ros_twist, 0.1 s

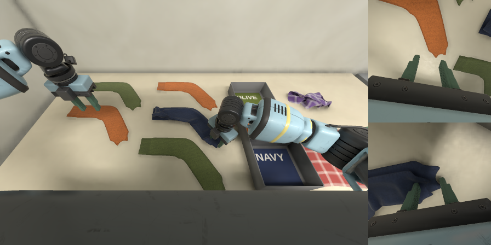R 453 -142 818, 3 2 -100, -83 -56 -3, 42. L 500 343 984, 1 0 -100, 1 -100 0, 43. Base. Head 0 54. Camera 166 0 1347, 59 0 -81, 0 -100 0

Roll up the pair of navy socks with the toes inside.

right_twist: {linear: {x: -0.001, y: 0.001, z: -0.029}, angular: {x: 0.00, y: 0.00, z: 0.00}}
right_gripper: {position: 0.042}
left_twist: {linear: {x: 0.000, y: 0.000, z: 0.000}, angular: {x: 0.00, y: 0.00, z: 0.00}}
left_gripper: {position: 0.043}
cmd_vel: {linear: {x: 0.000, y: 0.000}, angular: {z: 0.00}}
head: {pan: 0.00, tilt: 0.00}
